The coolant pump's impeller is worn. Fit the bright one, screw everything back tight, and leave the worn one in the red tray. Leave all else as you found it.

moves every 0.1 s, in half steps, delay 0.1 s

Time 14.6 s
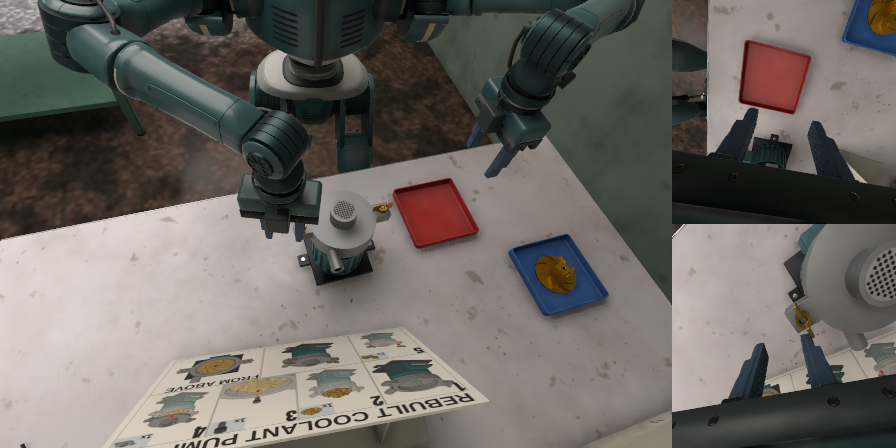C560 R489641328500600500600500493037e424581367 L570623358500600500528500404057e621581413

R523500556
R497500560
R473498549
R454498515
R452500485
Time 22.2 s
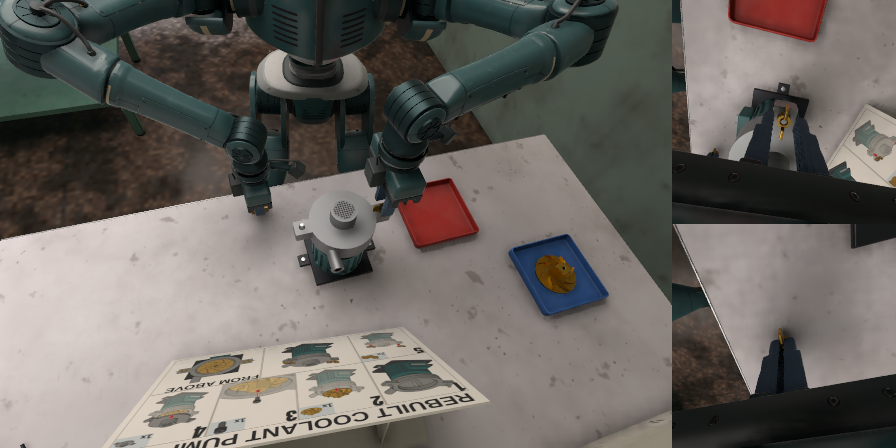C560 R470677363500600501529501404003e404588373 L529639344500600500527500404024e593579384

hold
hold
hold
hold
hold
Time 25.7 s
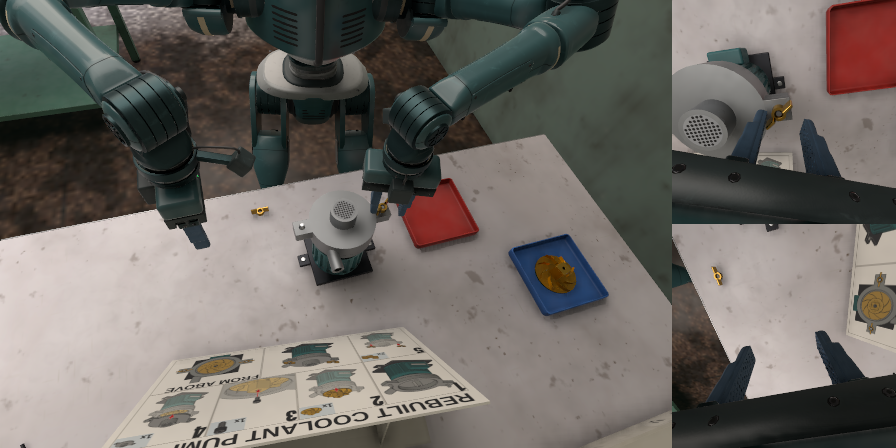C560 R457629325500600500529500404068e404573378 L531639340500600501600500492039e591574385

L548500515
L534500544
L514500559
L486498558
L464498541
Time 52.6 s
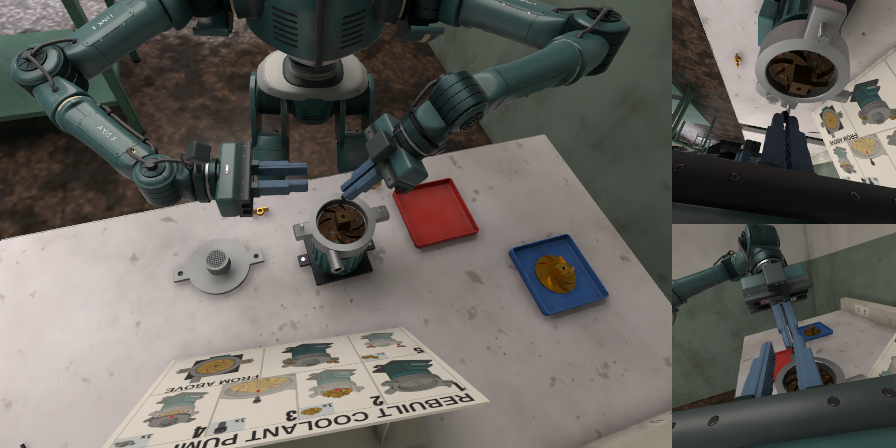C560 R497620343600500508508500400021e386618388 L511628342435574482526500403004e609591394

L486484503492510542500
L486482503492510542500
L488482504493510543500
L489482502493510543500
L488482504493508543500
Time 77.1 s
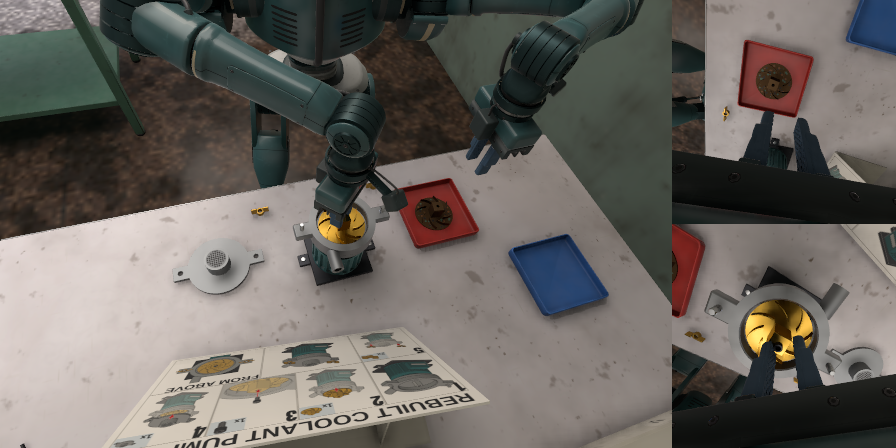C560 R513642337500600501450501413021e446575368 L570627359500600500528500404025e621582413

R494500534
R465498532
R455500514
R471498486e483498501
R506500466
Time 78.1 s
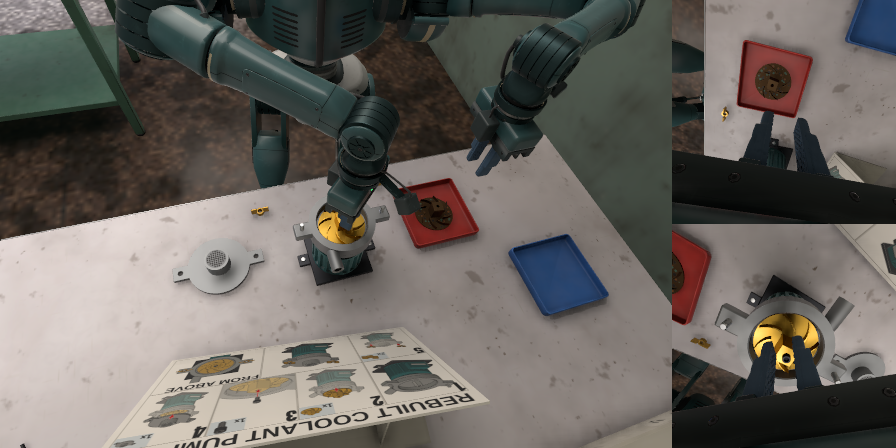C560 R516642338500600501450500414020e448574368 L570627359500600500528500404025e621582413

R452500514
R471498486
R509500465
R538502467
R542502487
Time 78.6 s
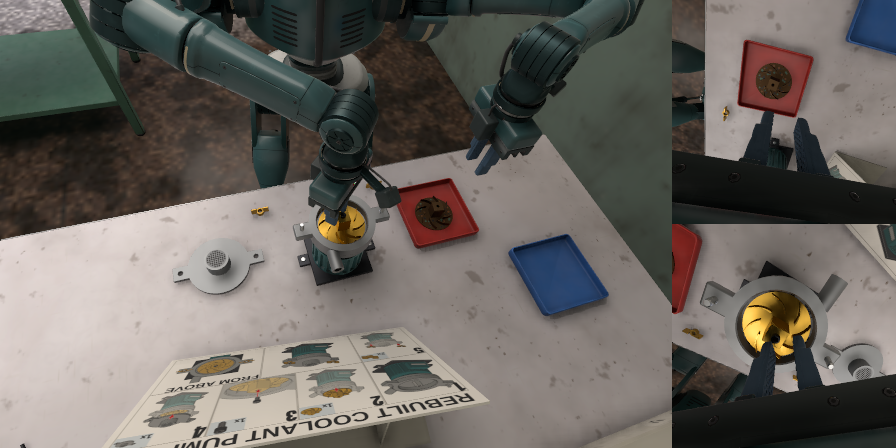C560 R510642339500600501450501413021e443574368 L570627359500600500528500404025e621582413

R528502516
R494500534
R465498532
R452498514
R471498486
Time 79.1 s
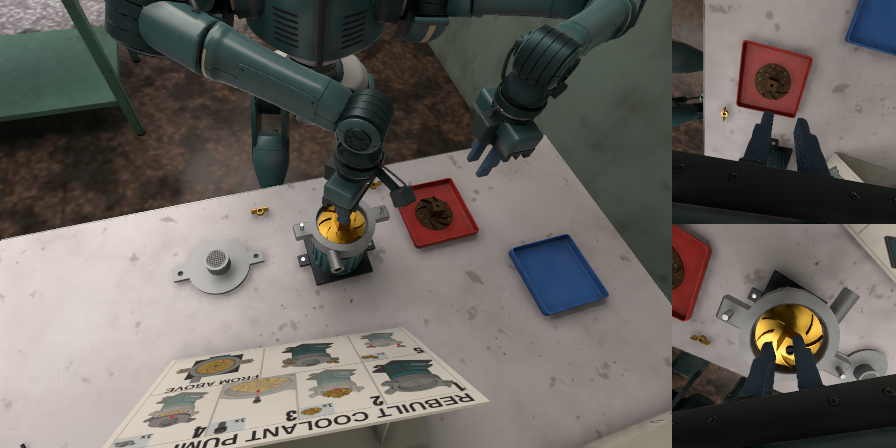C560 R513642340500600500449500414021e444573368 L570628358500600500528500404025e621582413

R506500466
R536502466
R544502488
R529502514e520490506
R494500534
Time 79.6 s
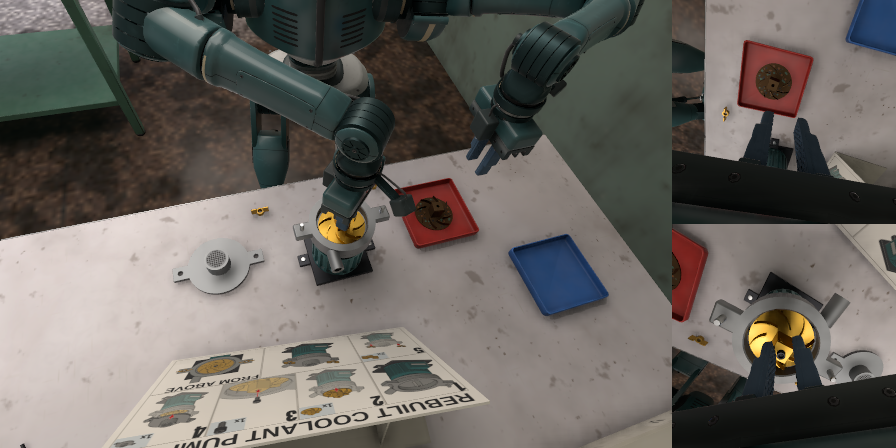C560 R515642336500600501450501414020e448575368 L570627359500600500528500404025e621582413

R463498531
R448498514
R446500498
R470500483
R530498469
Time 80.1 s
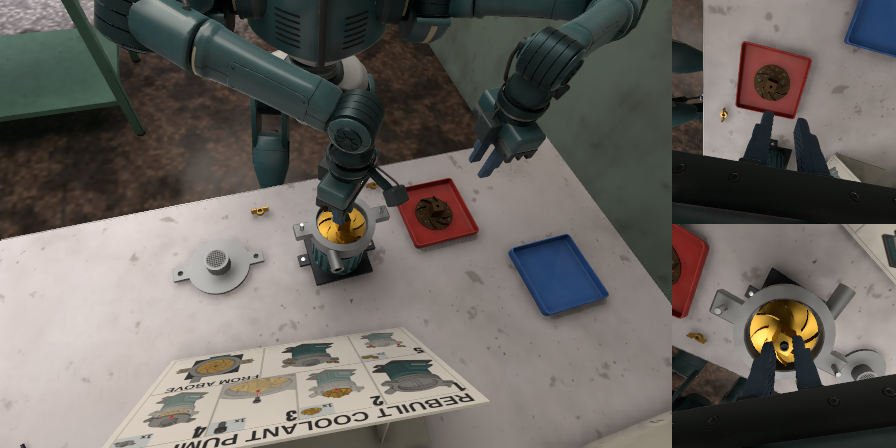C560 R510642339501600499450500413020e441573368 L570627359500600500529500404025e622582413

R540500479
R524498496
R507478507
R504454505
R502446501
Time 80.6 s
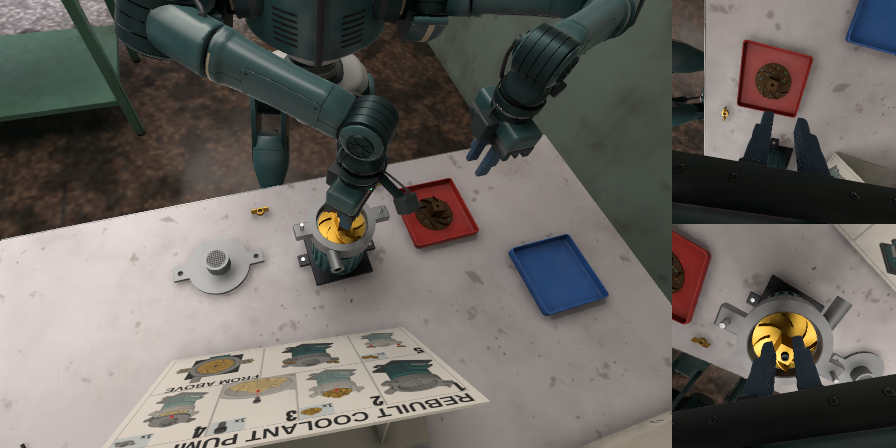C560 R515640337500600501450500414020e448574368 L570627359500600500528500404025e621582413

R502452501
R500470500
hold
R500500500
hold
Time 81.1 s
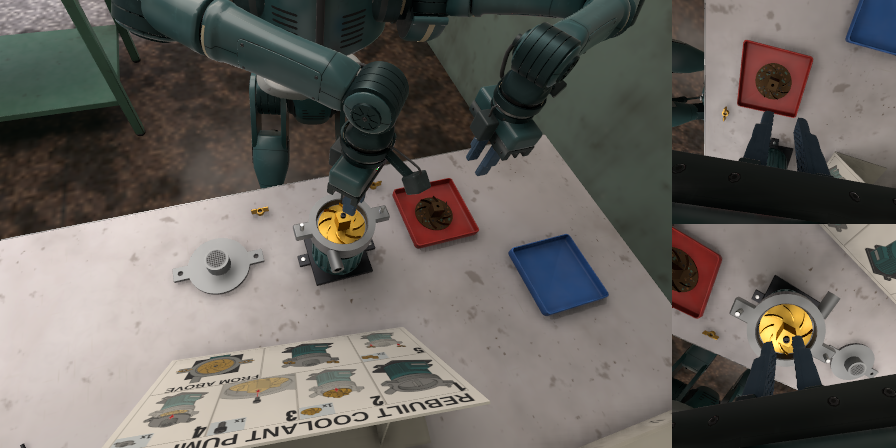C560 R516631337500600500450500414020e448570370 L570627359500600500528500404025e621582413

hold
B500498503
B499494507
B499490511
B499485516
B499481521
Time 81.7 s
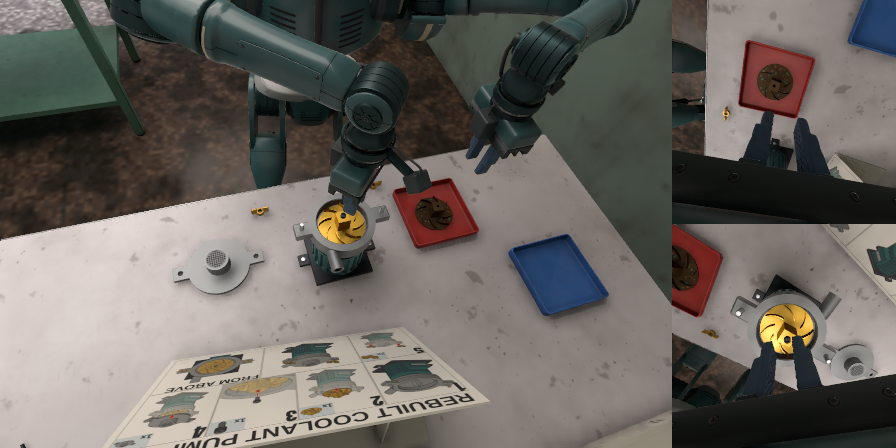C560 R516631337500600500451500413020e448570369 L570627360500600500530500405025e620582415

B498478525
B498475529
B498471533
B498468536
B498466538
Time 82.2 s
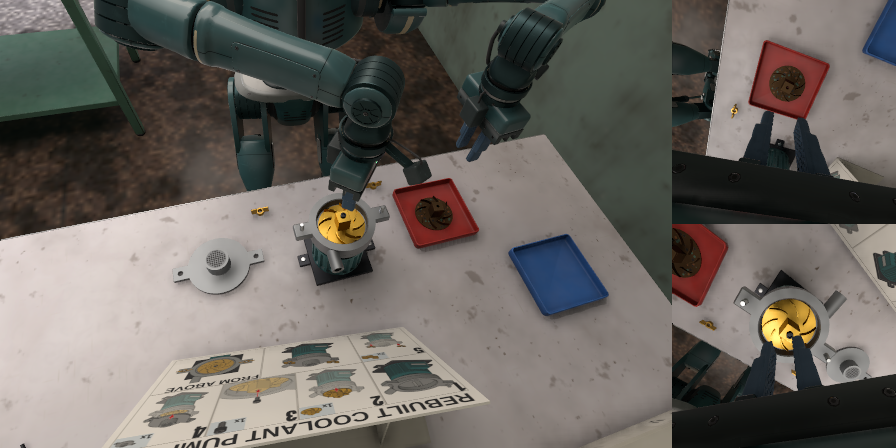C560 R515631340500600500460500409020e444570365 L566627367500600500539500408025e611582427

B498464540
B499462543
B499461544
B498461545
B498460545
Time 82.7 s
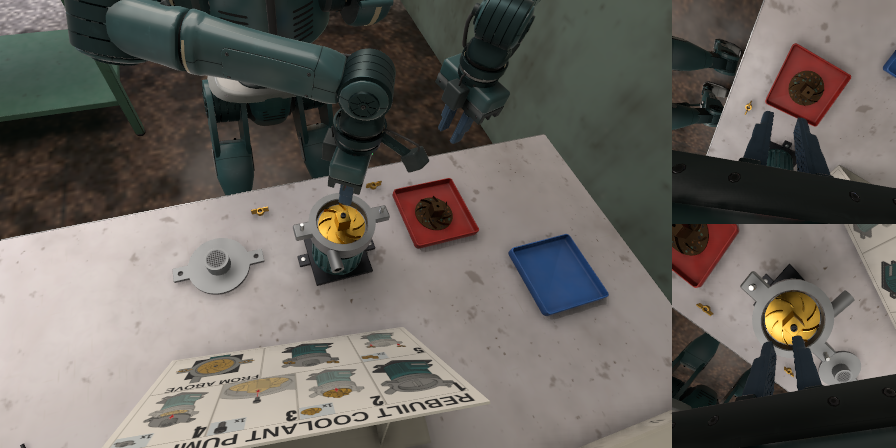C560 R513631342500600500474500404020e439570357 L560627378500600500552500415025e595582443

B498460545
B498461544
B498463542
B498464540
B498466538
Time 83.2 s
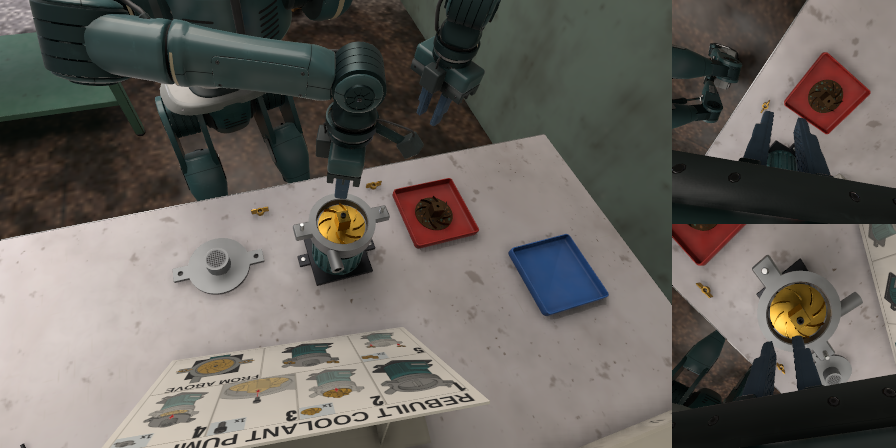C560 R511631346500600500490500401020e436570348 L551627388500600500565500424025e576582458

B498468536
B498472533
B499475529
B499478525
B499481521
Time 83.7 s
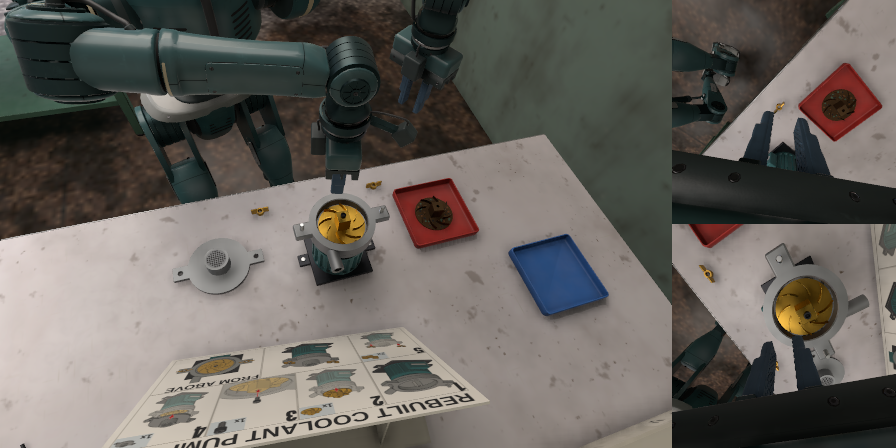C560 R508631348500600500502500400020e434570341 L543627395500600500574500433025e559582468

B499486516
B499490511
B499494507
hold
hold
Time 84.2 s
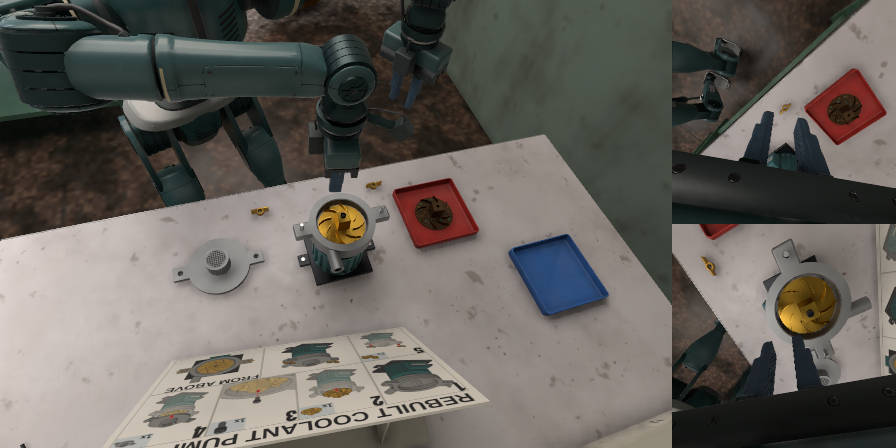C560 R507631348500600500508500400020e433570337 L540627397500600500578500437025e551582471

hold
R480500480500504500497
R455500459500510500497
R432500439500516500500
R422500430500518500500
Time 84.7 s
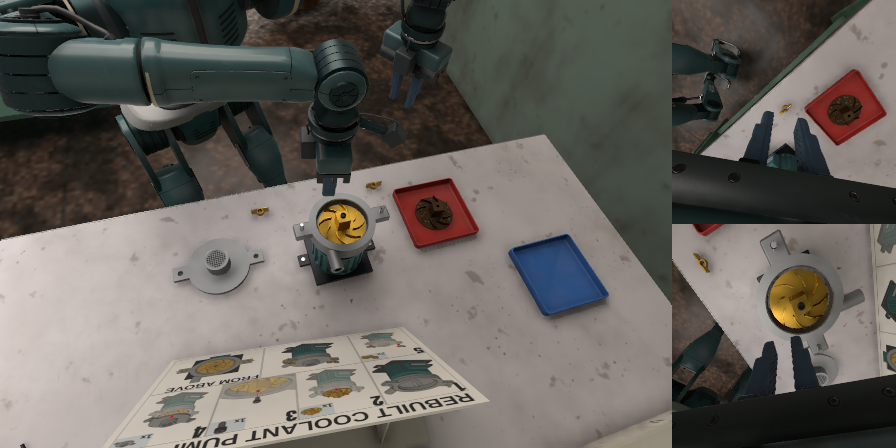C560 R503631344500600500504500400017e429569334 L540627397500600500578500437025e551582471

R418500425500520500500
R416502424500520500500
R416506424500520500500e416498471
R415512425500520500500
R414520430501520503500
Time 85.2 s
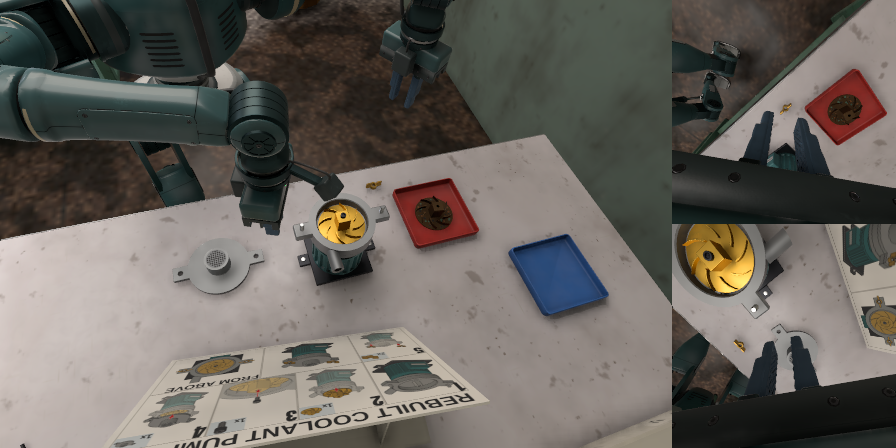C560 R482632325501600500487500401017e407569323 L540627397500600500578500437025e551583471

R413526431501520503500
R412532433499520502500
R412534433500520500500
R413536436500520500500e428520493
R413538436500520500500e430520497
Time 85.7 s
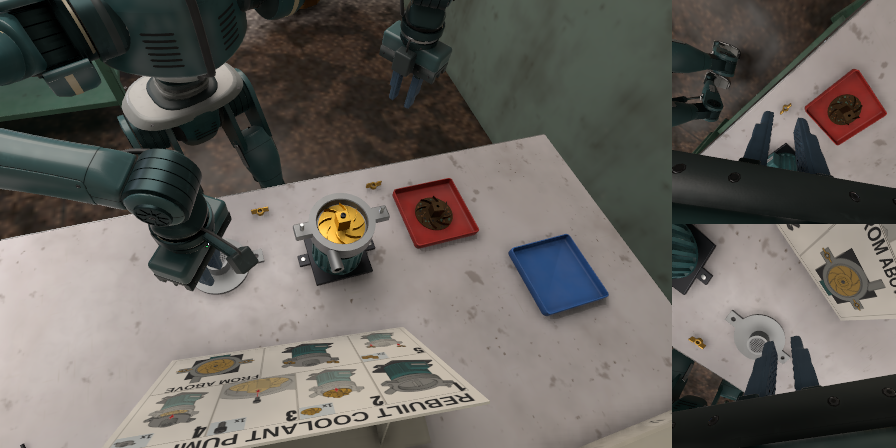C560 R460638307500600500469500405017e386573318 L540627397500600500578500437025e551583471

R416536435500520500500e435522501
R414536434499520502500
R415536433499520502500
R416536431500520500500
R419536430500520500500e457542500
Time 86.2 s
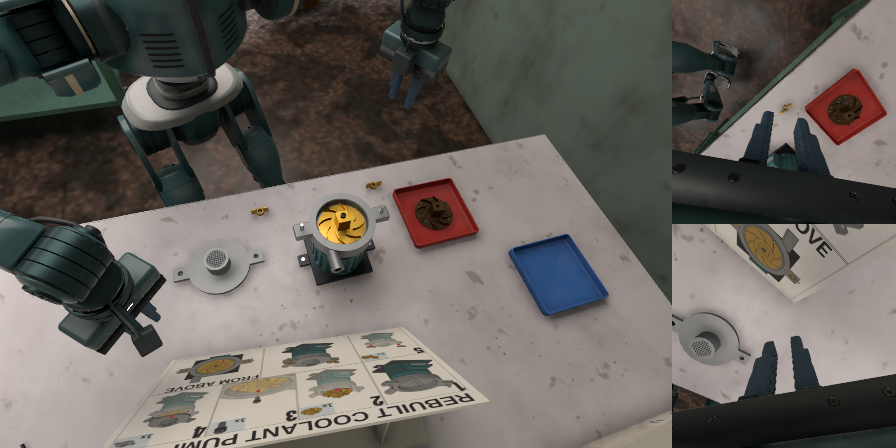C560 R437648290500600500452500412017e369580318 L540627397500600500578500437025e551583471

R420536429500520500500
R422536425500520500500
R424536422499520502500
R430536421499520502500
R431536419500520500500
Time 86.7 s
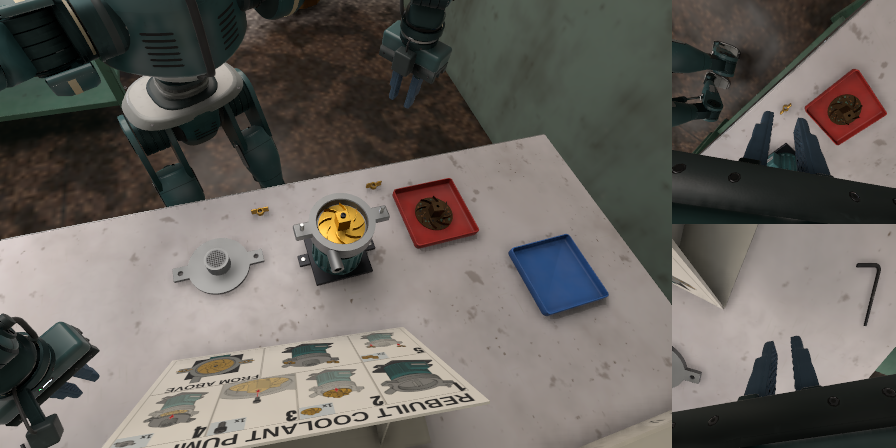C560 R417657270500600500437500422017e361589319 L540627397500600500578500437025e551582471

R434536419500520500500
R438534419500518500500
R451526432498514499500
R467518452497510501500
R485510476497506501500
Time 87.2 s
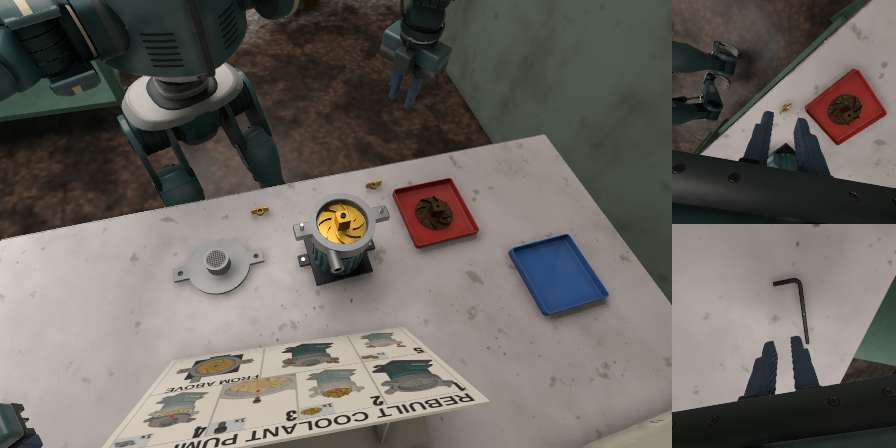C560 R400666250500600501425501434017e368596316 L540627397500600500578500437025e551582471

R497504491
hold
hold
hold
hold
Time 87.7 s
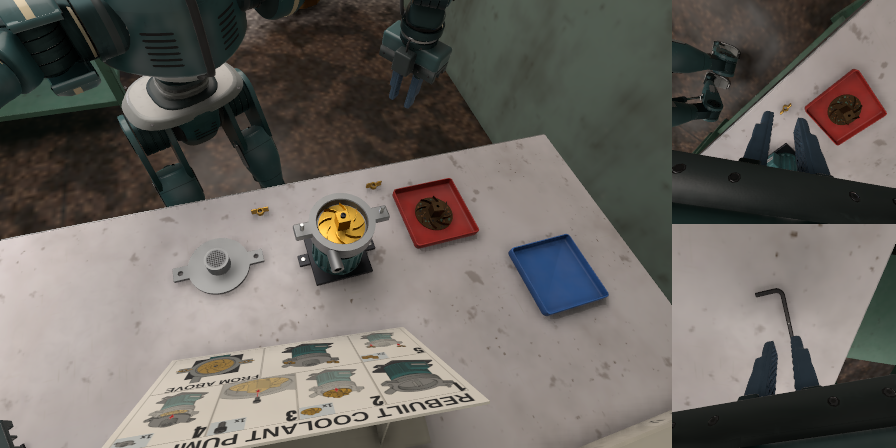C560 R398668246500600500423500436017e370598315 L540627397500600500578500437025e551582471

R488512504
R477526506500502500500
R480534506
R491534503
R499532502
